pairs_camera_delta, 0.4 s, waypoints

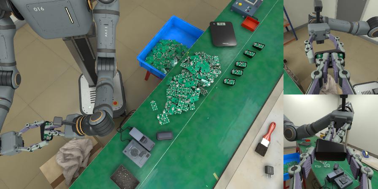R -372 145 718, 95 -31 5, 30 86 -41, 66. L -334 128 701, -91 16 39, -2 -94 33, 9. Camera 1135, 1 -38 -93

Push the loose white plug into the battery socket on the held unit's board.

R: position x=-6 y=+6 z=+3 rotation rx=-1.0 ry=-0.4 rz=+0.1 grip=-10 | L: position x=+5 y=+4 z=+1 rotation rx=-1.0 ry=-0.7 rz=-0.2 grip=+3
